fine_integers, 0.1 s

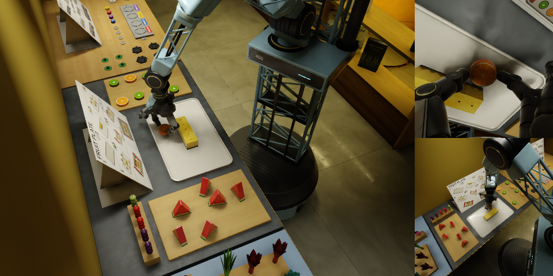R 558 -255 50, -1 -3 -100, -7 -100 3, 51, tips 0 -40 176, 30 114 166, 0 35 178, -30 113 167. Base. Camera 1249 510 1129, -52 -41 -75, -62 79 0
55817,-25495,5008,31141,-1073,-97,5149,0,-3998,17578,3034,11373,16575,0,3480,17795,-3034,11265,16692,0,0,0

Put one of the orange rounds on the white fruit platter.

56905,-24329,3412,31201,-1133,32,3701,0,-3794,17545,3034,11363,16584,0,3041,17734,-3034,11869,16139,0,0,-1
